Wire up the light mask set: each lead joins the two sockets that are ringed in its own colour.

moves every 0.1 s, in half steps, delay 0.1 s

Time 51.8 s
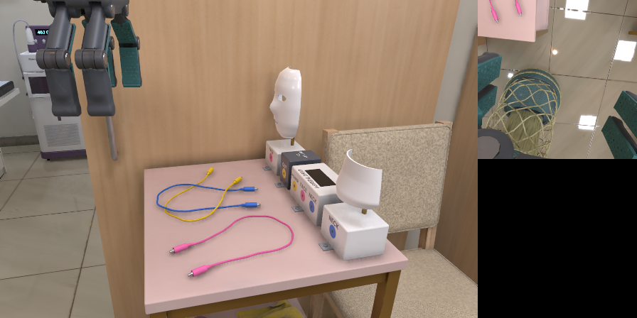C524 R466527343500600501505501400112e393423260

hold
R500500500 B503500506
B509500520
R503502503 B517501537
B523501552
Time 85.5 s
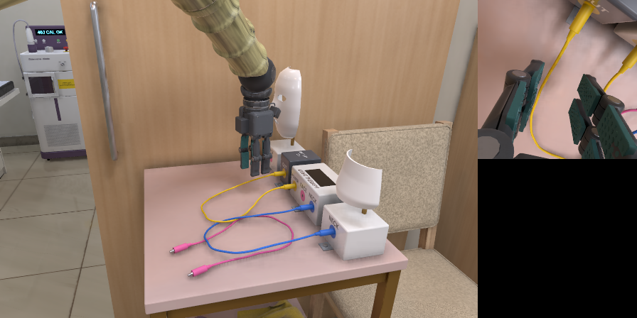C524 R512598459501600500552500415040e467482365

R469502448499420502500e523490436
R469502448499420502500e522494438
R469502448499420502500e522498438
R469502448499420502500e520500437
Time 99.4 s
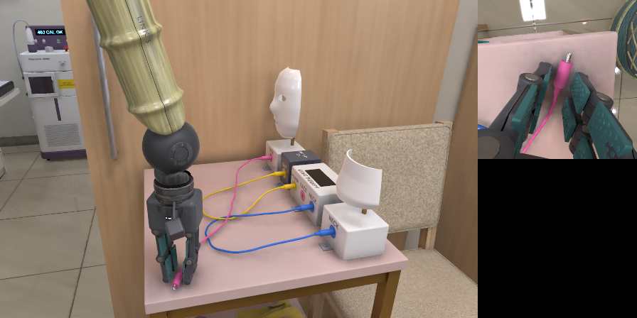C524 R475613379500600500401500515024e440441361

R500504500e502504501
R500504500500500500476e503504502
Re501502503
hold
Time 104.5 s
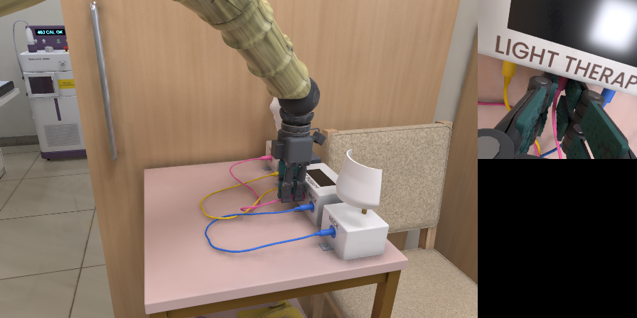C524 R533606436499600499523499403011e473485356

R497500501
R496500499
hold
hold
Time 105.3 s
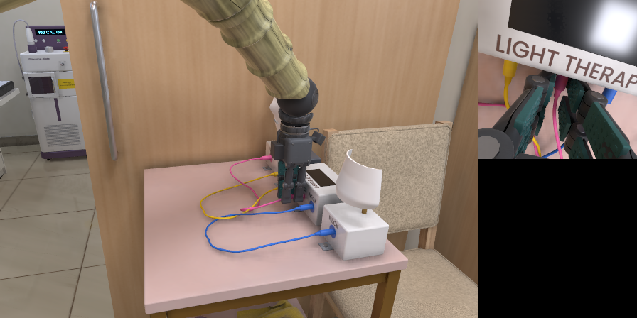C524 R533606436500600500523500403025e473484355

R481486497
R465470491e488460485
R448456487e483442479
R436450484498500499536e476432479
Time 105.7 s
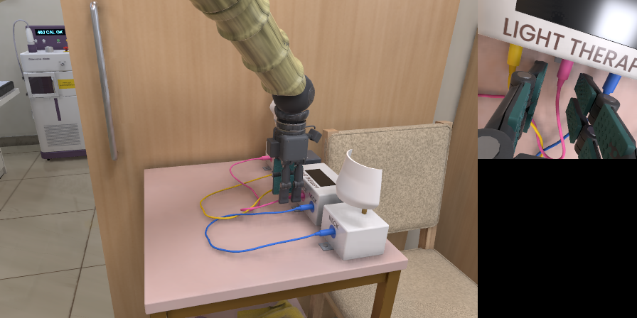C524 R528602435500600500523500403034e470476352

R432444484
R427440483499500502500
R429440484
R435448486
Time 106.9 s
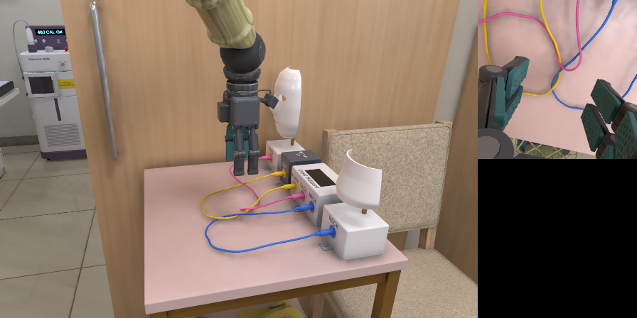C524 R504582429500600500523500403070e458453345

hold
hold
hold
hold
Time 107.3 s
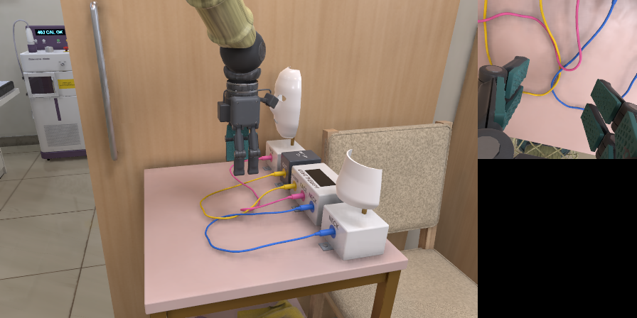C524 R504582429500600500523500403070e458452345

hold
hold
hold
hold
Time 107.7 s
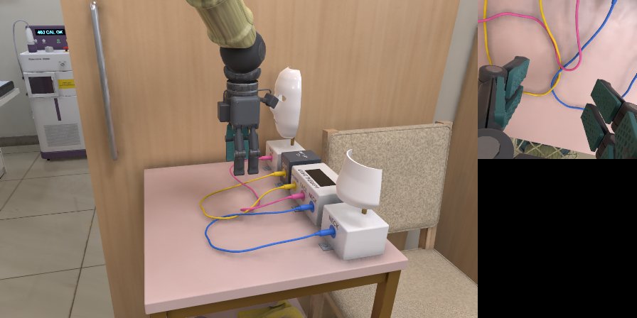C524 R504582429500600500523500403070e458452345

done
